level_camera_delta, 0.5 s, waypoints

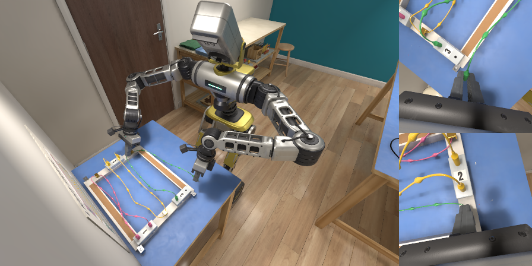R -366 705 567, -27 91 -31, -75 0 66, 0. L -19 651 399, -27 95 -14, 30 22 93, 10. Base. Camera 741, -1 71 71, 100 1 0

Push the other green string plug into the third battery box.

R500500500500500500501 L483498477519464566490 B500500500
